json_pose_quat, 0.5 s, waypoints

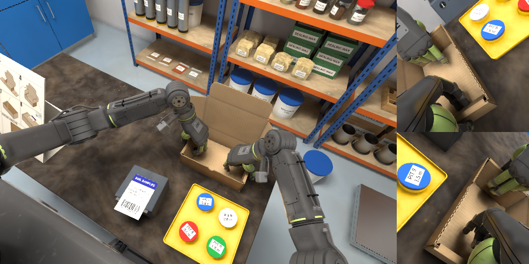R 476 -204 26, 1 -22 -97, -2 97 -22, 49, tips 15 1 125, 14 86 126, 6 44 73, -10 41 65, -21 40 59. L 477 -11 43, 0 24 -97, -1 97 24, 22, tips 16 -33 123, 24 -70 124, 7 -70 124, -10 -41 61, -22 -40 56. Base. Camera 100 -181 702, 55 21 -81, 45 -89 7
{"right": {"position": [0.476, -0.204, 0.026], "rotation": [0.006, -0.011, 0.994, -0.112], "gripper": 0.049, "thumb": [0.015, 0.001, 0.125], "index": [0.014, 0.086, 0.126], "middle": [0.006, 0.044, 0.073], "ring": [-0.010, 0.041, 0.065], "little": [-0.021, 0.040, 0.059]}, "left": {"position": [0.477, -0.011, 0.043], "rotation": [0.001, 0.006, -0.993, -0.119], "gripper": 0.022, "thumb": [0.016, -0.033, 0.123], "index": [0.024, -0.070, 0.124], "middle": [0.007, -0.070, 0.124], "ring": [-0.010, -0.041, 0.061], "little": [-0.022, -0.040, 0.056]}, "base": [0.000, 0.000, 0.000]}

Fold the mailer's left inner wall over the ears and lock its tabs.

{"right": {"position": [0.474, -0.206, 0.019], "rotation": [0.001, -0.014, 0.992, -0.122], "gripper": 0.051, "thumb": [0.015, 0.002, 0.125], "index": [0.015, 0.091, 0.126], "middle": [0.006, 0.044, 0.072], "ring": [-0.010, 0.040, 0.064], "little": [-0.021, 0.040, 0.058]}, "left": {"position": [0.480, -0.018, 0.030], "rotation": [0.002, 0.006, -0.984, -0.176], "gripper": 0.018, "thumb": [0.016, -0.032, 0.123], "index": [0.024, -0.075, 0.124], "middle": [0.007, -0.075, 0.124], "ring": [-0.011, -0.041, 0.061], "little": [-0.022, -0.039, 0.055]}}
